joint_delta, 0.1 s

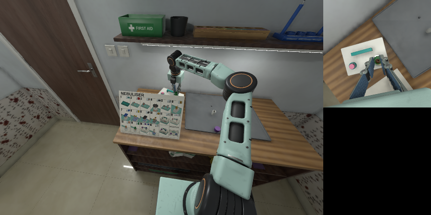R joints 21 68 79 72 -81 82 72, 684 121 179, 25 -12 -96, -38 -92 1, 21. Torso joints 392. Base. Camera 0 146 689, 69 9 -72, 13 -99 0

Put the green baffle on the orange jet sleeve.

R503499501503500498501479 B500500500
